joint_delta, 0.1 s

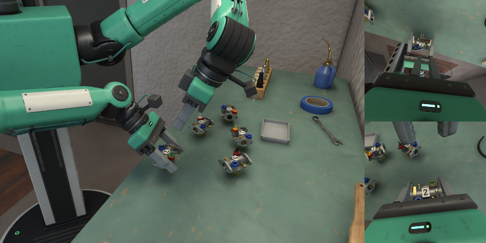R joints 93 -13 -101 96 -133 56 -108, 451 333 56, 42 59 -69, 82 -57 0, 70. L joints -28 128 22 106 147 -76 75, 475 337 175, -26 -37 -89, 82 -57 0, 20. Torso joints 550. Camera 991 115 495, -79 35 -50, 40 92 1

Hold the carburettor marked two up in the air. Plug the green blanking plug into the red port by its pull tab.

R483497484495479493509490 L509502505471508465491500
